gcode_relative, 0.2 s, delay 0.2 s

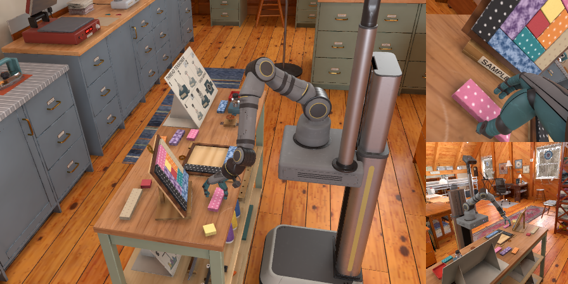R 394 286 808, 0 0 -100, 100 -6 0, 57, tips 13 5 104, 18 74 106, 3 75 106. Base. Camera 103 1377 1796, 22 -81 -55, -97 -23 -5

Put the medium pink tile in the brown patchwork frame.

G91 G1 X0.1 Y-0.1 Z-1.4 A0.0 B0.0 C0.0 S44.3
M100 (thumb) 0.0 1.6 0.0
M100 (index) 0.0 -2.2 0.0
M100 (middle) 0.0 -2.9 0.0
